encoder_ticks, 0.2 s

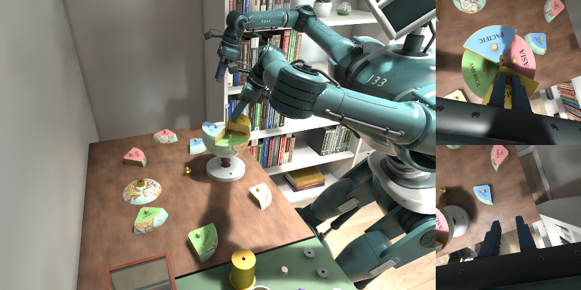R joints 132 61 -123 99 -78 75 23, 506 -336 251, 31 5 -95, 19 -98 1, 26. L joints 106 2 -94 97 -102 82 86, 447 -96 212, 46 -9 -89, -18 -98 0, 11. Torso joints 317. Base. Camera 481 727 616, 2 -85 -53, -100 -3 -1
3550,2745,644,3179,1160,2899,2304,26,3250,2076,983,3148,883,2985,3025,11,317,0,0,2048

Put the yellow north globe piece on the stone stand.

3550,2745,644,3179,1160,2899,2304,26,3242,2075,975,3151,873,2979,3032,0,317,0,0,2048
